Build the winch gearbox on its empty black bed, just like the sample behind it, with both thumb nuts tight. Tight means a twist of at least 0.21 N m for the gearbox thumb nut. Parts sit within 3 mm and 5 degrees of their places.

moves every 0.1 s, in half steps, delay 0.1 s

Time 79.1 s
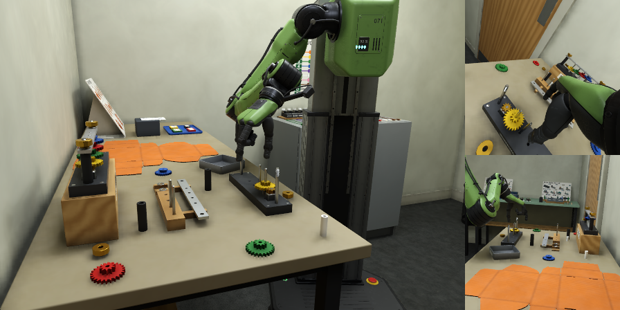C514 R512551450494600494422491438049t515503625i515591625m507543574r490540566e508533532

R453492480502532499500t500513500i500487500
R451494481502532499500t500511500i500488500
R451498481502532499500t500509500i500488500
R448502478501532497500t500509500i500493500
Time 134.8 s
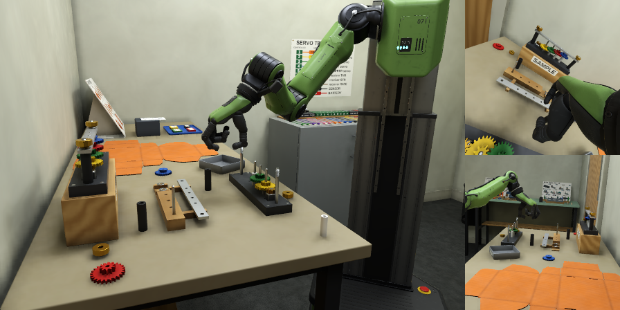C514 R496550453500600500403500477019t517523606i517570608m507544575r490540566e545528524

B502500500
B509500500
B520500499
B531500498
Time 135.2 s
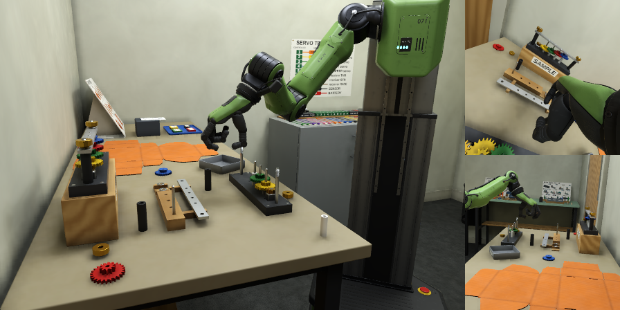C514 R495549452500600500403500477019t517523606i517570608m507544575r490540566e545528523

B540500498
B548500497
B556500497
B562500496
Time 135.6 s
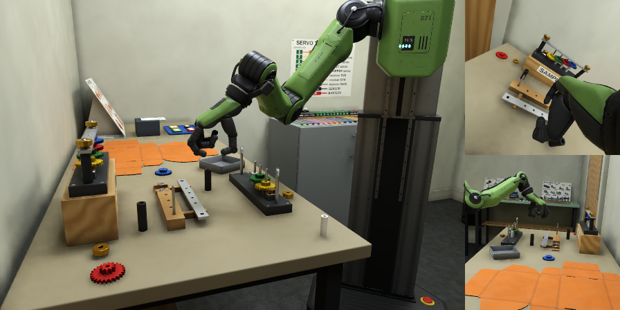C514 R488550436500600500403500478019t517523606i517570608m507544575r490540566e539528508

B566500496
B568500495
B570500495
B570500495
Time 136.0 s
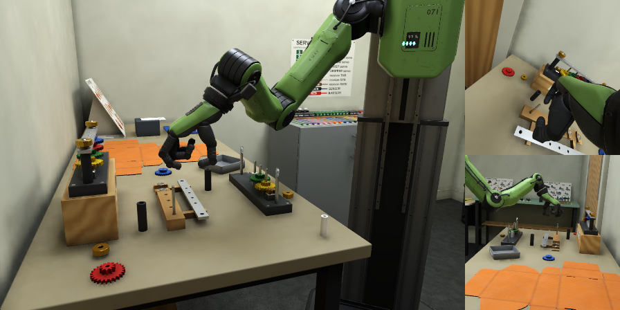C514 R477550411500600500402500479019t517523606i517570608m507544575r490540566e530528484

B567500496
B562500496
B557500496
B550500497
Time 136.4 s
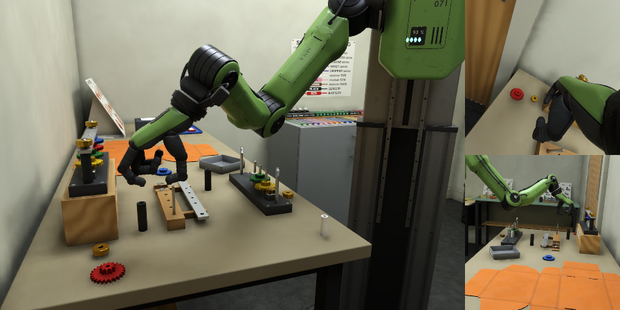C514 R466550386500600500402500480019t517523606i517570608m507544575r490540566e519528458

B542500498
B532500498
B522500499
B512500499
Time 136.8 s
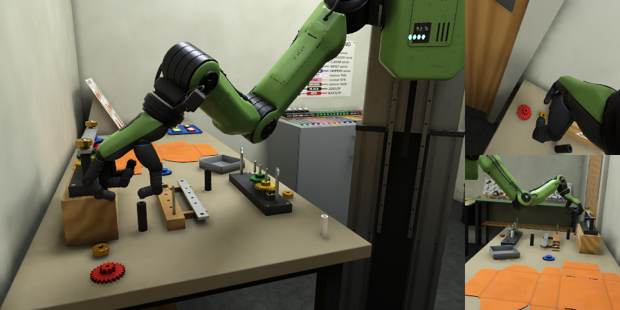C514 R459550372500600501402500480019t517523606i517570608m507544575r490540566e512528442

hold
hold
hold
hold
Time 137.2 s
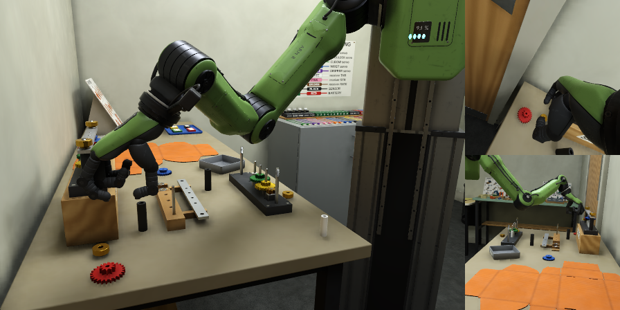C514 R459550371500600500402500481019t517523606i517570608m507544575r490540566e511528440

hold
hold
hold
R493522498500498500500
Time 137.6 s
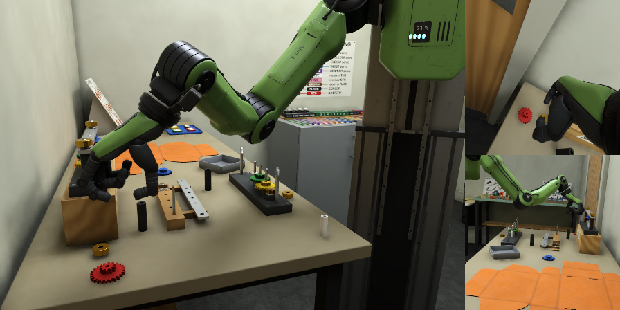C514 R459550371500600500402500481019t517523606i517570608m507544575r490540566e511528440

R482546498
R473568497500496500500
R471576495500494500500
R476570498500494500500
